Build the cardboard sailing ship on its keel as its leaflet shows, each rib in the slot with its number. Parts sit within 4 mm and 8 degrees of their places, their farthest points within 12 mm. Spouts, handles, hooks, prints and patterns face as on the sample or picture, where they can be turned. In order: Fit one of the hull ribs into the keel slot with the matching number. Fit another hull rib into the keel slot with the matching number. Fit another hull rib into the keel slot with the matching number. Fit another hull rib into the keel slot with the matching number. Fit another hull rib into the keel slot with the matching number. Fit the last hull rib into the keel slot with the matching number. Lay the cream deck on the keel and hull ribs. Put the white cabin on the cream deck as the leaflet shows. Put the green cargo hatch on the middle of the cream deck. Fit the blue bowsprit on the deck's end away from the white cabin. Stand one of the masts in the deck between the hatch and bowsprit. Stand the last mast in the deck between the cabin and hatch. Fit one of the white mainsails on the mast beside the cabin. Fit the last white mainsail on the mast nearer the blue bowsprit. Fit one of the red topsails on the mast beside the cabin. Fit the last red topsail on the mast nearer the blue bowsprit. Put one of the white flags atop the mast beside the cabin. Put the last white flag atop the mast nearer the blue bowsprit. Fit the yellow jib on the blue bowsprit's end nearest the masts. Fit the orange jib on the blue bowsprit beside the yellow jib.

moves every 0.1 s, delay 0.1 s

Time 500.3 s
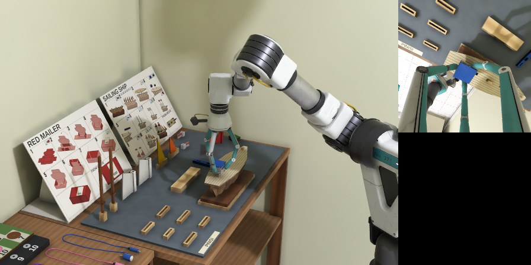C524 R519744718500600500541500591041t500475698i524513699m476513699e544624641

R503502500500501502500
R505504499501501504500
R506505499
R504504499501501502500
R503505499i486495497
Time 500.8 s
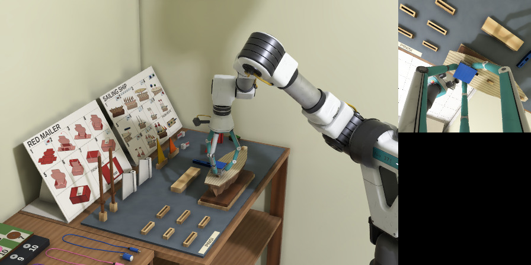C524 R520746718497600501542501591041t500475698i524513699m476513699e545622642

R501505499
R501506500
R502507500
R502508500
R501509500
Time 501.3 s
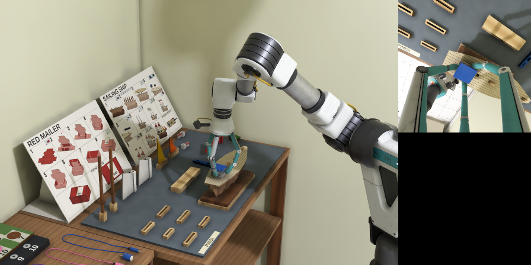C524 R520748718497600501543500590041t500475698i524514699m476513699e544623643

hold
hold
R502502500
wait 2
R502500500t500514496i476489492m524490492
R502498500t500515496m524489492
Rt500505499i492496498m508497498
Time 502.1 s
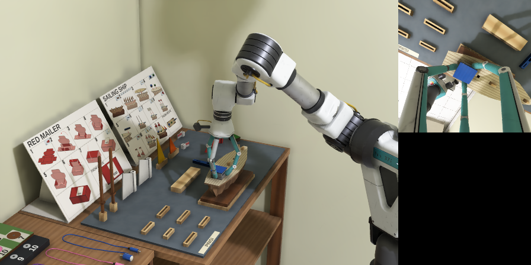C524 R520750717497600501543500590040t500475698i524513699m477513699e543623643

Rt500499500i501501500m499501500
Rt500498500i501501500m498501500
Rt500498500i502502500m498501500
Rt500498500i502502500m498502500
Rt500495500i504503500m496503500
Rt500495500
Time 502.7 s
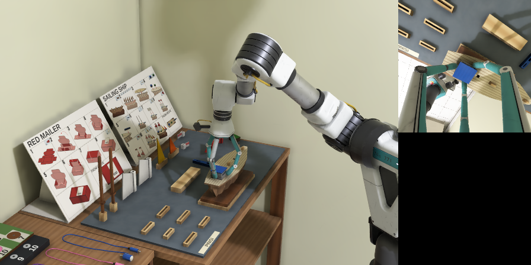C524 R520750718497600501543500590047t500471698i527515699m473515699e543623643

Rt500496501
Rt500498501m499501501
hold
R501495499
R501490499
R501484500
R501480500t500502500i498499500m503498500
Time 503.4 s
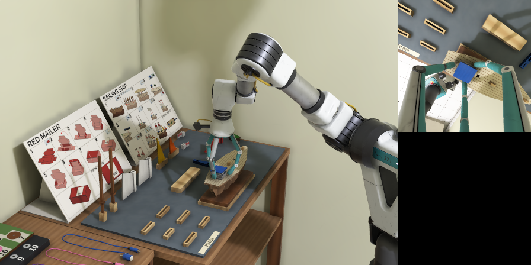C524 R520749718497600501543500590056t500466699i530517699m470517700e544623643

R500480500500500498500t500508500i493496500m508496500
R500482500499500497500t500512500i490494500m511494500
R500488500499500497500t500512500i490494500m511494500
R501493500499500498500t500506500i495497500m501499499
Rt500508498i489494497m512493496
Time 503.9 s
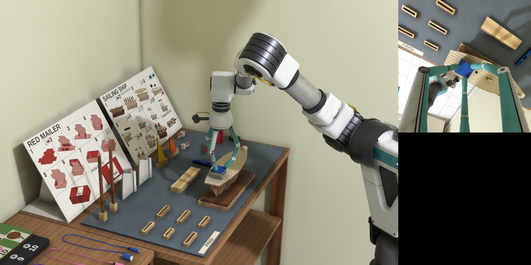C524 R520742718499600501543500590032t500478699i520511699m481511700e545622641

Rt500502500i499499500m503498500
Rt500502501i498499501
Rt500506498i492496498m506497498
R501501500t500520492i475486489m523487489
R501504500t500498501i501501501m499501501
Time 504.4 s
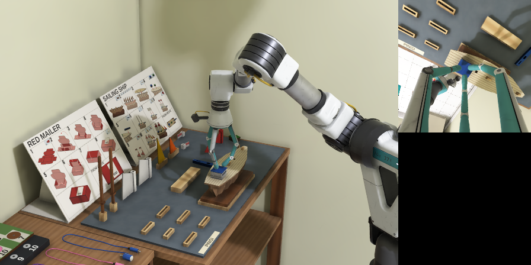C524 R520742718500600500543500590017t500485699i513507699m487507699e545623641

R501507500t500491504
R502508500
R502508499i504502501
R502507499
R502507499m499500500
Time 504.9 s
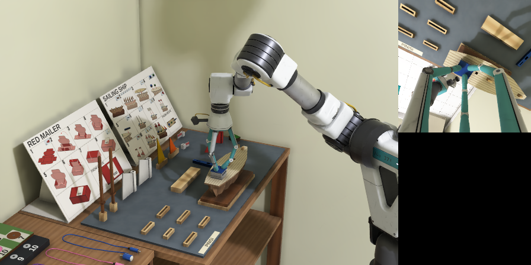C524 R520744718500600500543500590018t500484699i513508699m487508699e544623642

hold
Rm498500501
hold
Ri502500501
hold
R502500500t500491501i508504501m491504501
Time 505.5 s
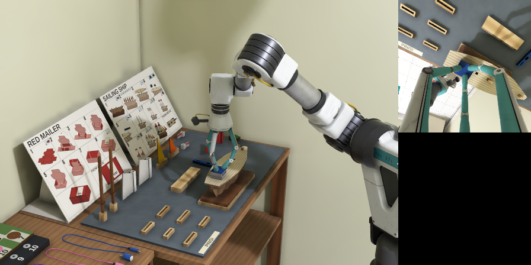C524 R520744718499600500543500590018t500484699i513508699m487508699e544623642

R502491500t500484501i515508501m484507501
R503484505t500479501i519510501m480510501
R504479514t500488500m487507501
R507481528501499499500t500499500i501501500m499501500
R508488545502499499500t500505500i496498500m505498500
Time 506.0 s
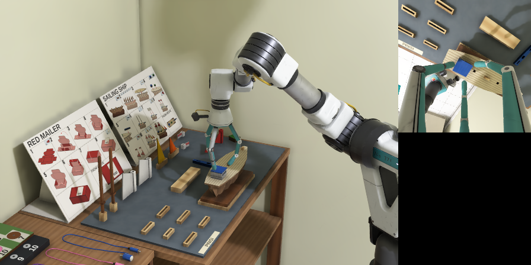C524 R521740720500600500543500590059t500464700i532518700m468518700e545622642

R510494558502499499500
R511497566503499499500
R513498569503499499500
R513499570503499499500i499500500
R513499570503499498500e495504563
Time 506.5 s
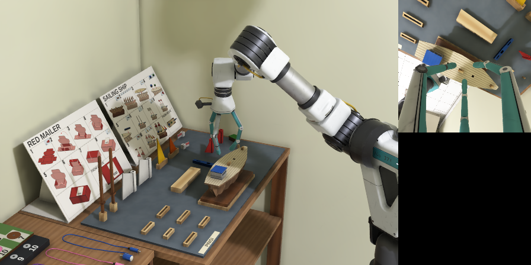C524 R524738744501600503541497591049t500469700i527515700m473515700e541623659

R513499570504498498500e499505564
R513499570e499509562
R513499570504498499500
R513499570504499499500
R512499570504499499500
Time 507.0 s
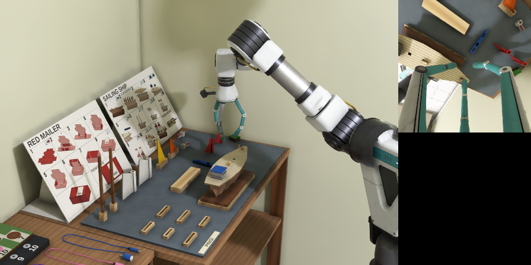C524 R529738773504600507539492592049t500469700i526515700m473515700e540625683

R513499570504499499500
R513499570503499499500
R513501569503498499500
R513503569503498499500
R512511567504498499500
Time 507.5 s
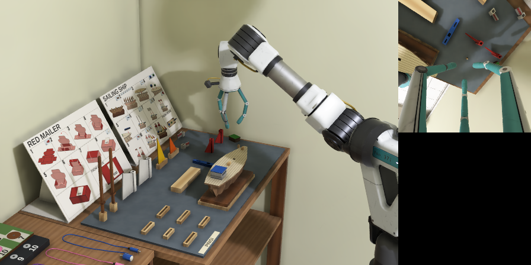C524 R534739802505599511537488592049t500469700i526515700m473515700e541634705

R512522563504499499500
R511534558
R510542554503499499500
R510547551
R509549549503499499500e518568547
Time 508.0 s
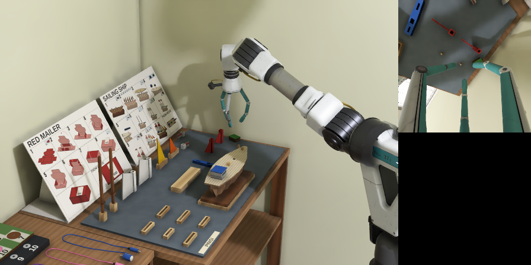C524 R538750828507599514536484592049t500469700i526515700m473515700e546650727

R509546544503499500500
R508538536503499500500
R506526525
R504513513
hold
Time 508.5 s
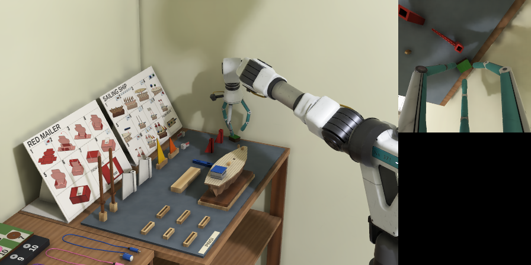C524 R541766844508598517535482592049t500469700i526515700m473515700e553671742

R502500499
hold
hold
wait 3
R502498497
hold
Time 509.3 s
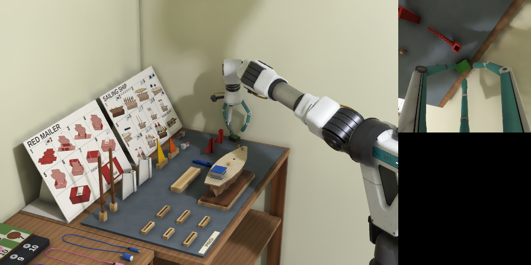C524 R541767845508598517535481592049t500469700i526515700m473515700e554673743

hold
hold
hold
R500504498
R499510497501499500500
R500516497
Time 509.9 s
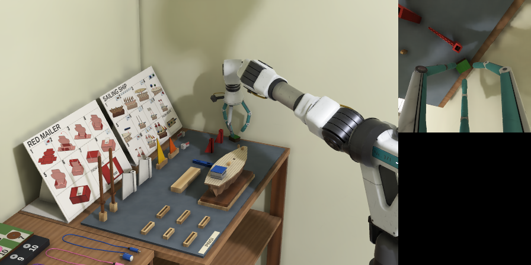C524 R541768845508598517535481592049t500469700i526515700m473515700e554673743

R501517497t500502500i498499500m502499500
R502514498t500505499i494496499m506497499
R502510498t500502500i499499500m502499500
R501506498
R501502498i502501500
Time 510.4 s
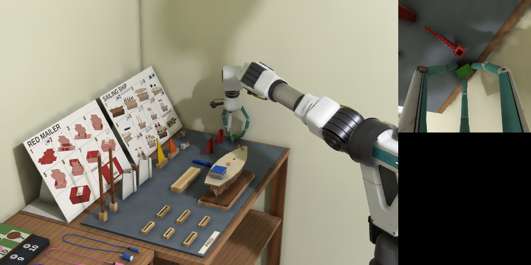C524 R541774844508598518534480592040t500473699i523513699m477513699e554675743

hold
Rt500502500i497499500m503498500
Rt500505500i496498500m505497500
Ri496498500
Rt500505500i496497500m505497500
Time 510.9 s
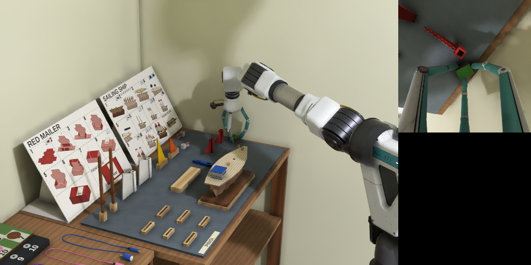C524 R541775844508598518534481592038t500475699i522513699m478512700e555675744

Rt500502499i497498499m504498499
Rt500506498i492495497m509495497
R502498499t500510497i488493496m512492495
R502490498i489494497
R501478496500501500500t500508498i492496498m508494497
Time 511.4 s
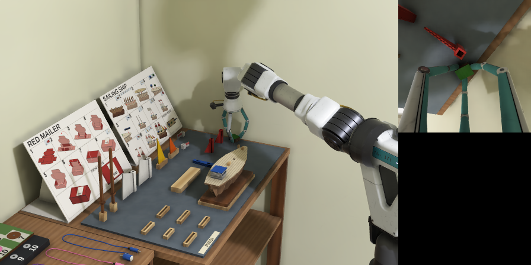C524 R541775844508598518534481592032t500477699i520511699m481511699e555675744

R500462487500504500500t500506499i494497499m506495498
R499449477500507500500
R498443465500510500500i494497498
R497443457500512500500
R497447451500514500500
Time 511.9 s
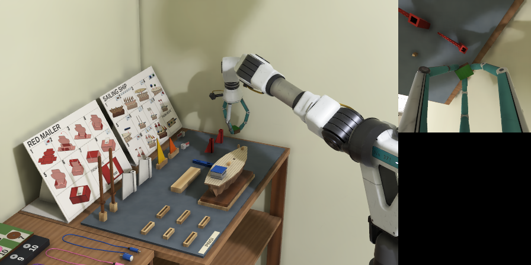C524 R540761839509598517539481590032t500477699i519511699m481511699e549664737

R496452447500516500500
R495461442499517500500t500506498m507494497
R495471437499519500500m507494498
R494483433499520500500e477484450
R494491431499521500500
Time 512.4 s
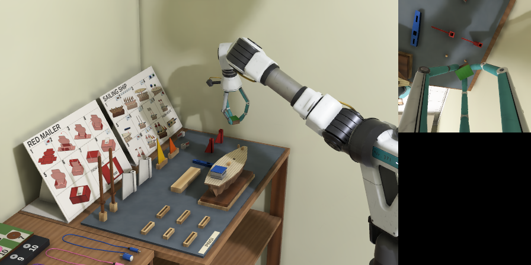C524 R538743817512598516558481579032t500477699i519511699m481511699e540646716

R494497430499521500500
R495499430499522500500
R495499430499522499500
R495499430499522499500
R494499430499521500500
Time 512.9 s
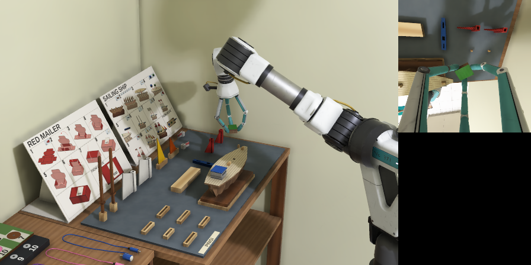C524 R535741789515598511579481558032t500477699i519511699m481511699e532640692

R495499430499521500500
R495499430499521500500
R495499430499522500500e493508446
R495500431499521500500e495510447
R496502435499520500500
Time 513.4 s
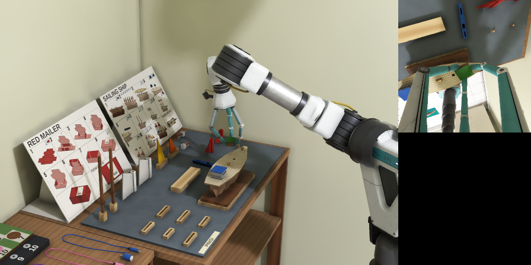C524 R532741760518598506593481532032t500477699i519511699m481511699e528639668

R497507447499516500500
R499511462499512500500
R500510478499507500500
Ri495496499m507493498
hold
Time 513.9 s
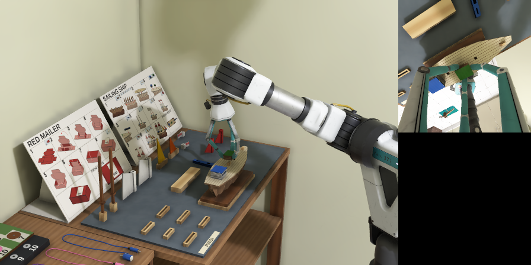C524 R530744740519598502598481511032t500477699i519511699m481511699e528642651

hold
hold
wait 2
R501499501
hold
R501499501
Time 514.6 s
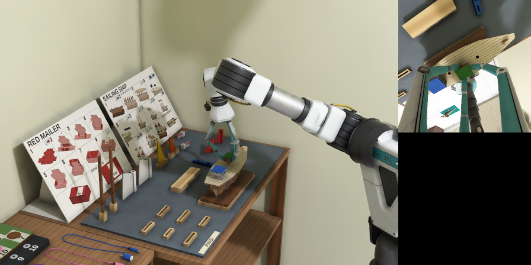C524 R530745739519598501598481511032t500477699i519511699m480511699e528642651

hold
hold
R502498500501498503500
R503499501501496505500
R504501501501495506500
R503503501501495505500
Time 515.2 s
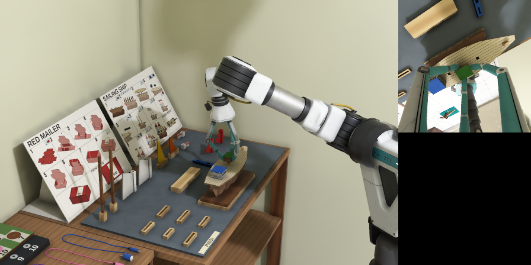C524 R530745740516599502598484513032t500477699i519511699m480511699e528641651

R503505500
R501504500
R502504500
R502504500
R502506500
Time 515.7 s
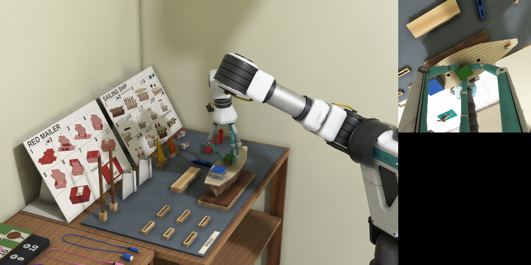C524 R530747740512599503598487516032t500477699i519511699m480511699e529639652

R501508500i496496499m508494497
R501509500
R501509500
Rt500507499i495496498m509492497
Ri493496498m510491497
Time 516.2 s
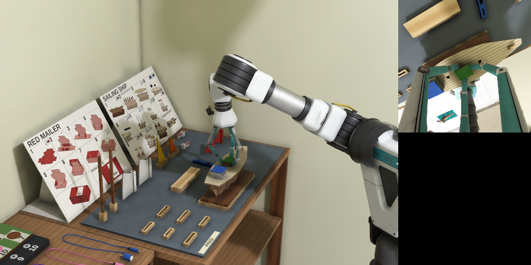C524 R530750740512599503598487516032t500477699i519510699m481511699e529640653

Rt500508498i492495497m511491496
hold
hold
R502499500t500516495i482489493m521484491
R502498500i481488493m521485492
Rt500505499i494496498m507495498
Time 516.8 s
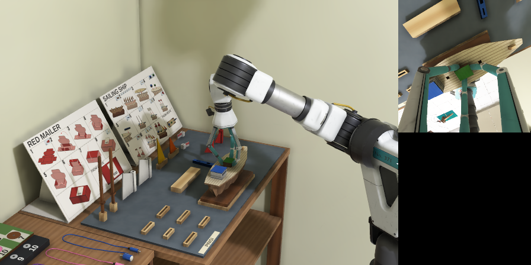C524 R530751740512599503598487516030t500478698i518510698m481510699e528641653

R501497499t500499500i501501500m499501500
Rt500498500i502501500m499501500
Rt500498500i502501500m498501500
Rt500498500i502501500m498501500
Rt500497500i503502500m497501500
Rt500498500i503502500m497502500
R502499500t500498500i503502500
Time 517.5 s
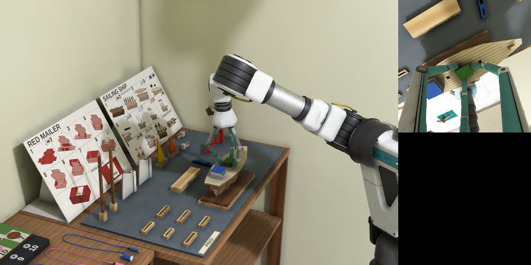C524 R530750740512599503598487516040t500474698i522513699m477513699e529640653

Rt500498501i502501501
R502498500i502501501m499501500
R502496500
R501492500t500499500
R501488499
R502485499500500502500t500502500i497499500m502499500
